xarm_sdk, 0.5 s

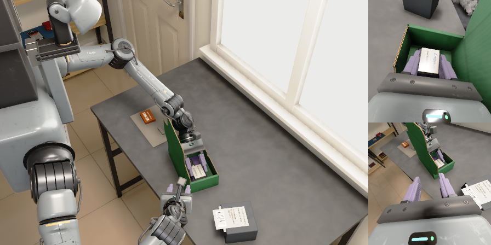R 387 -200 988, 36 77 -53, 90 -43 0, 46. L 517 -39 817, 0 -82 -57, -100 0 0, 48. Base. Camera 169 -895 2111, 22 64 -74, 94 -34 -1
right.set_servo_cartesian([387.0, -200.3, 987.9, 179.9, -57.8, 64.9])
right.set_gripper_position(415)
left.set_servo_cartesian([517.2, -39.4, 817.3, 179.9, -55.1, -89.7])
left.set_gripper_position(435)
base.move(0.0, 0.0, 0.0)

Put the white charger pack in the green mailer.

right.set_servo_cartesian([387.1, -200.2, 987.9, 179.9, -57.9, 64.9])
left.set_servo_cartesian([517.1, -39.6, 813.7, 180.0, -55.1, -89.7])
left.set_gripper_position(552)
base.move(0.0, 0.1, 0.0)
